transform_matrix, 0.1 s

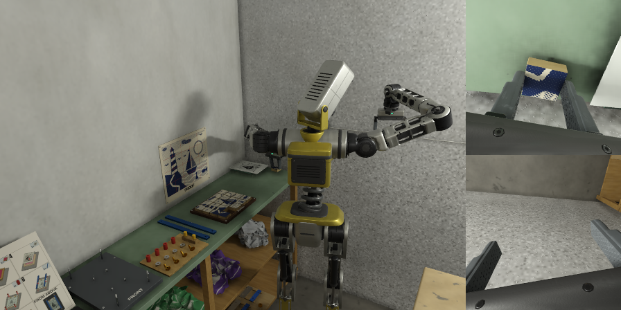R 313 -344 369, 0 0 -100, 0 100 0, 110. L 617 262 40, 15 -7 -99, 43 90 0, 45. Base. Camera -1491 -110 920, 90 28 -35, 28 -96 -6
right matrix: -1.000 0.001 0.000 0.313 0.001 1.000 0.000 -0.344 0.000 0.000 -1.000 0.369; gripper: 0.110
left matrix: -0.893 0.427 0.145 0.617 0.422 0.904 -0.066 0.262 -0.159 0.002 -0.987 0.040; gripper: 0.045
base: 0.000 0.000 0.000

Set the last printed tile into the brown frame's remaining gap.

left matrix: -0.845 0.517 0.138 0.604 0.511 0.856 -0.080 0.266 -0.160 0.003 -0.987 0.062; gripper: 0.035
